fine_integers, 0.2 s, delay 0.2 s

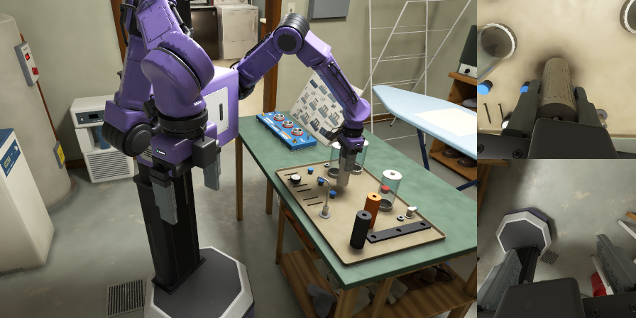R 420 -383 416, 0 0 -100, 0 -100 0, 94. L 477 346 124, 0 0 -100, 69 -72 0, 40. Base. Camera 723 -674 736, -50 70 -51, 82 58 -1
41982,-38277,41579,31411,4,-21,9400,47678,34565,12437,29165,11656,48,4017,0,0,0

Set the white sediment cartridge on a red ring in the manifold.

41879,-38305,41614,31415,8,-3,9400,46604,36322,24230,29119,11782,72,3008,1,-3,1
